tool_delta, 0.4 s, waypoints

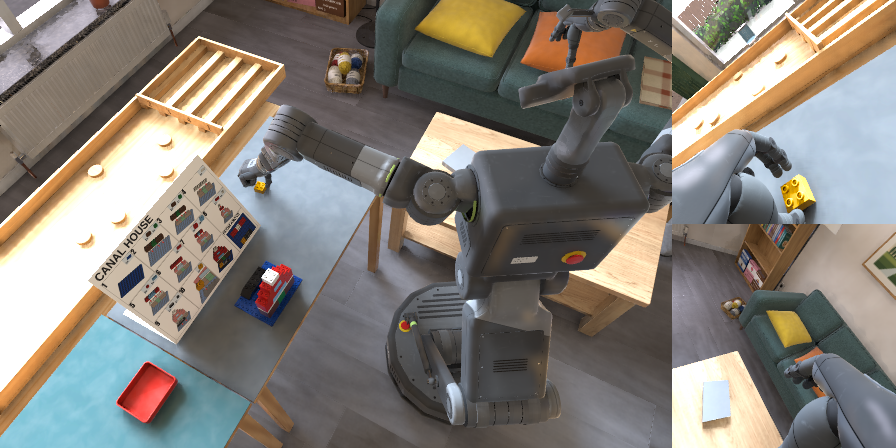R 546 786 993, 0 100 0, -5 0 100, 96, tips 15 -12 123, 21 106 124, 4 106 125, -13 107 122, -28 104 102. L -296 1172 892, 1 100 0, 94 -1 -33, 43, tips 14 -18 124, 23 -76 125, 7 -76 125, -10 -40 66, -22 -39 59. Base. Camera 1207, -3 85 53, 100 4 0

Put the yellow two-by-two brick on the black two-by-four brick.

R500499500500500500500 L499501499499500501499t500501500i500499500m500500500r500500499l500500500 B500500500
